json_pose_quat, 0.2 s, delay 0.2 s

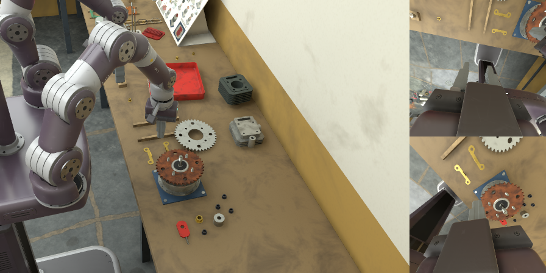R 386 41 171, 0 1 -100, 91 -41 0, 0. L 288 209 296, 0 0 -100, 0 -100 0, 40. Base. Camera 87 -997 1199, 29 66 -69, 94 -32 9
{"right": {"position": [0.386, 0.041, 0.171], "rotation": [0.002, -0.839, -0.543, -0.002], "gripper": 0.000}, "left": {"position": [0.288, 0.209, 0.296], "rotation": [0.001, -1.000, 0.000, -0.001], "gripper": 0.040}, "base": [0.000, 0.000, 0.000]}

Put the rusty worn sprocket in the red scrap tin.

{"right": {"position": [0.414, -0.067, 0.170], "rotation": [0.003, -0.975, -0.222, 0.000]}, "left": {"position": [0.347, 0.144, 0.235], "rotation": [0.001, -1.000, 0.000, -0.004], "gripper": 0.000}}
